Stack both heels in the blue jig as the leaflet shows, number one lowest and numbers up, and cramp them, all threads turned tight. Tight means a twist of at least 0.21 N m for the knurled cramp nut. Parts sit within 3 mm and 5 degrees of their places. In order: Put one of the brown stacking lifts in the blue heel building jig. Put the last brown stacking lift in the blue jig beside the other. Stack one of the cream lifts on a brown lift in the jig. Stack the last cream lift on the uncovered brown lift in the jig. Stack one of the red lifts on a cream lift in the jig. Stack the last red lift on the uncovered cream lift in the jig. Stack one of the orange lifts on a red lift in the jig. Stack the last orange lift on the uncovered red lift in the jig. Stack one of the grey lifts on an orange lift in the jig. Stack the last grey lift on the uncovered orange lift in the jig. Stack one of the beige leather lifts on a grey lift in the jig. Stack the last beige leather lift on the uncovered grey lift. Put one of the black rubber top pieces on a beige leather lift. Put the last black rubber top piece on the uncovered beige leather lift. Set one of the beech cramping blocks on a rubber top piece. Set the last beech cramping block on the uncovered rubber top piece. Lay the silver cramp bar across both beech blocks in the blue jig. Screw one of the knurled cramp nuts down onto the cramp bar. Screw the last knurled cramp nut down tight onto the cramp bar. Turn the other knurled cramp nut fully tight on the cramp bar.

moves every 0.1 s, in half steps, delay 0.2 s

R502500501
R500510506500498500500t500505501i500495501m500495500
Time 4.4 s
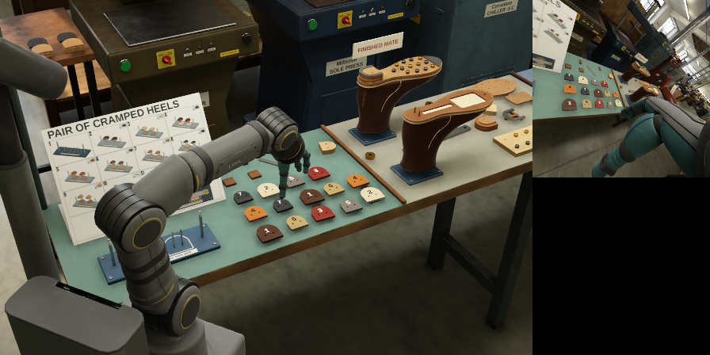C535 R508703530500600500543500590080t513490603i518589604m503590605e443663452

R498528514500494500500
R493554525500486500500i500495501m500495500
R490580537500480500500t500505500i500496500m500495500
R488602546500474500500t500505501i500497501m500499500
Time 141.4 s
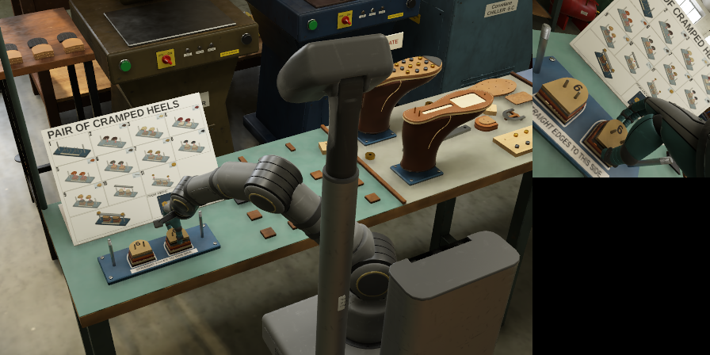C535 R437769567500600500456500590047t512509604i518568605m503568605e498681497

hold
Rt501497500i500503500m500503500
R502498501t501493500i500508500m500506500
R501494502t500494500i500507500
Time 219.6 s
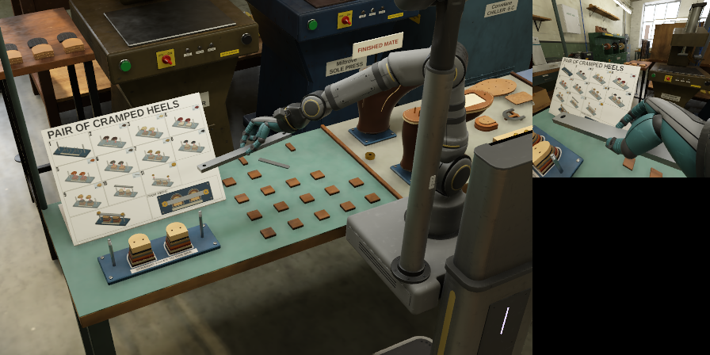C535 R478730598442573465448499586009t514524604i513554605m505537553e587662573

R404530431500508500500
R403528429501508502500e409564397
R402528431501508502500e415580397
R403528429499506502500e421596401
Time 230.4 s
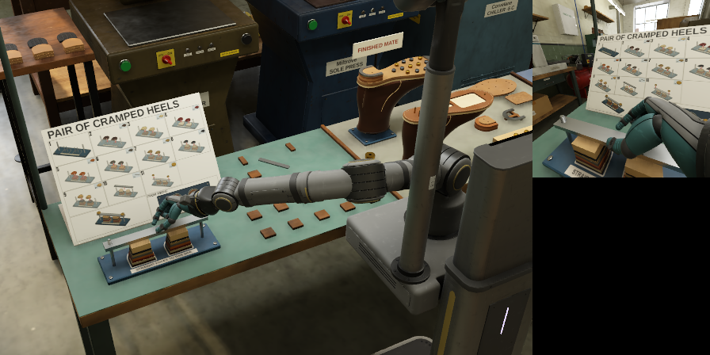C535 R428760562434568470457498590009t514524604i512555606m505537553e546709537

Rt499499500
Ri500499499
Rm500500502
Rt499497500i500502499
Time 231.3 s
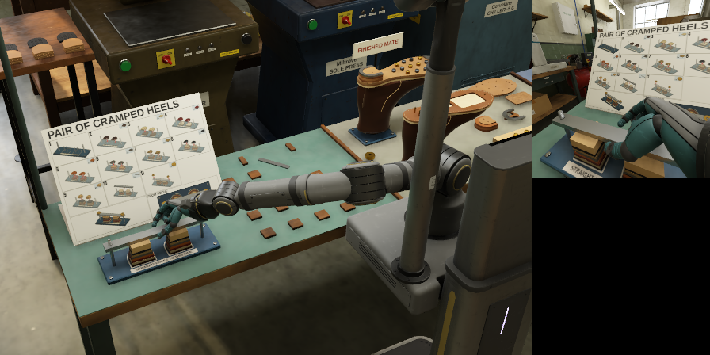C535 R428761562434568470457498590024t513514605i513566605m505536560e546710537

R538436522503498495500
R564440540504494491500
R586452552505492489500
R599466557506492487500
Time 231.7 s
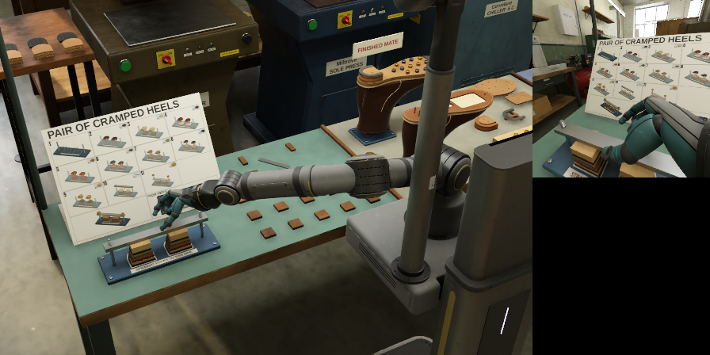C535 R432752565435570470456497590028t513511604i512568605m505537562e551699538

R605472559506490487500
R606474561506490487500
R605474563506490487500
R600476559507492487500
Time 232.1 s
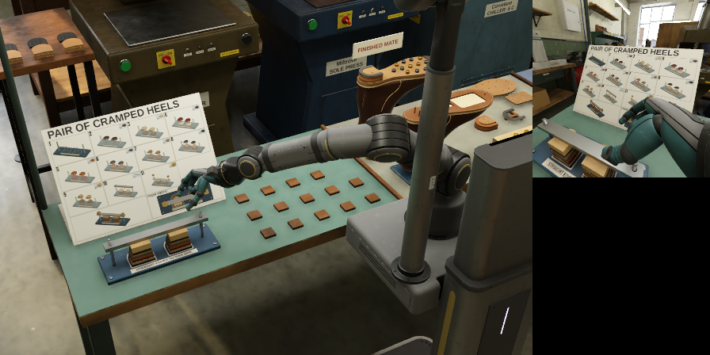C535 R449746574441575469451498587028t513511604i512568605m505537562e562679547

R590480553507492487500
R574484542505494489500
R553490533503496490500
R532494521502498494500
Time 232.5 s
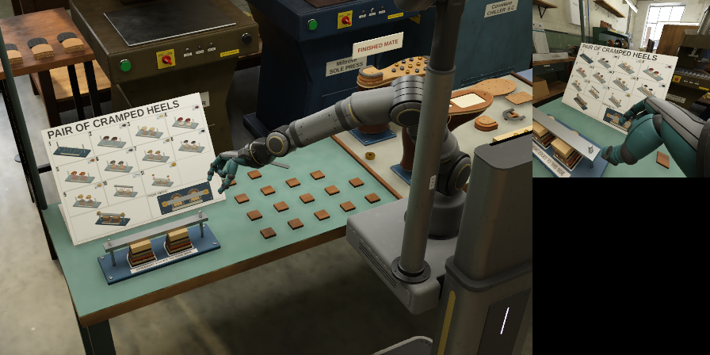C535 R467742584448580470447498584028t513511604i512568605m505537562e573668556

hold
hold
hold
hold
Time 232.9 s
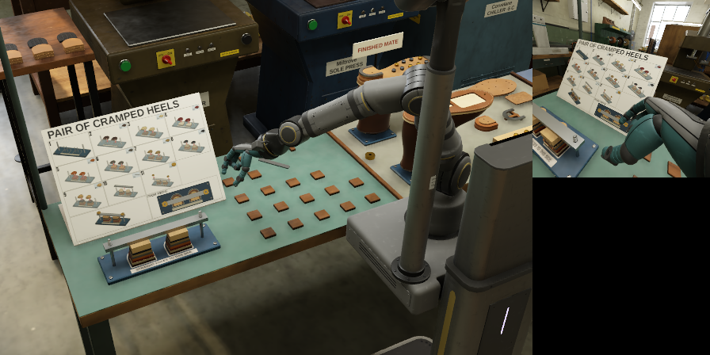C535 R472741587451582470445498584028t513511604i512568605m505537562e576667558

Rt500499500i500501501m500500501
Rt500495501i501506502m499501510
Rt500487501i503514501m498508527
Rt500482500i505515500m498531540
Rt500483498i504514498m499550533
Rm500545517
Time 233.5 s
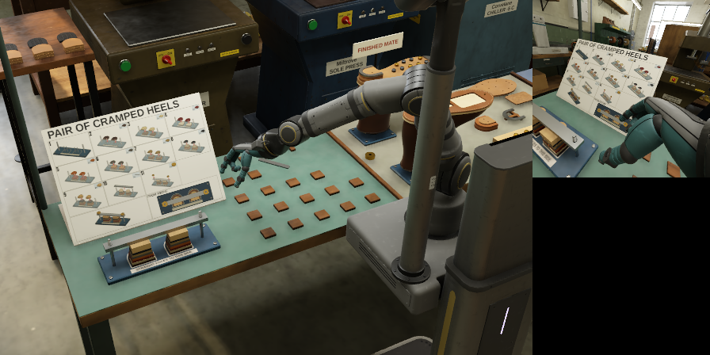C535 R472741587451582470445498584050t513500605i515581606m504544589e576667558

Rm501524502
Rm500510499
Rm500504499
B500497500
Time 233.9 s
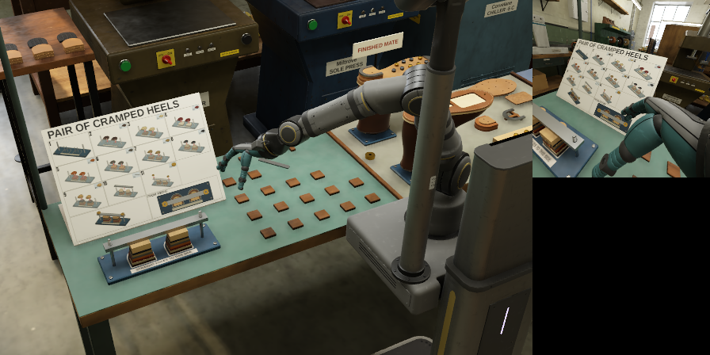C535 R472741587451582470445498584080t513489603i517588604m504586605e576667558

B500488500
B500475500
B500461500
B500451500
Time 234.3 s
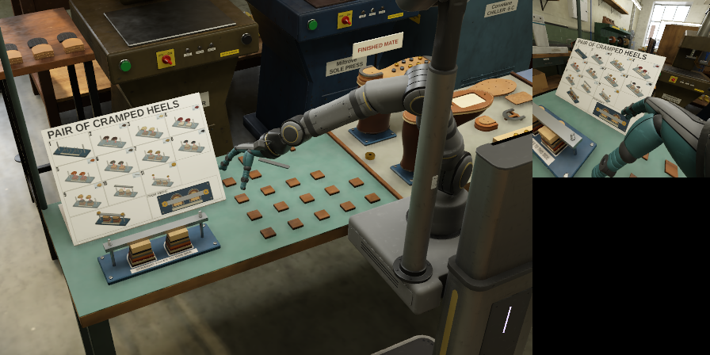C535 R476741589452582470445498584080t513489603i517588604m504589605e581667560

B501444500
B501439500
B500437500
B500439500
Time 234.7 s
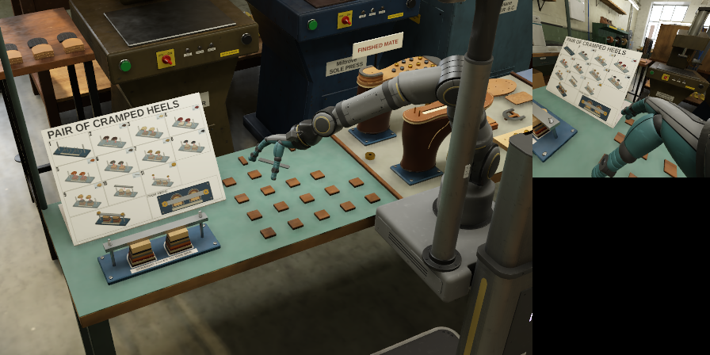C535 R498741600452582470445499584080t513489603i517588604m504589605e602667570

B501445499
B501453499
B500463500
B500476500
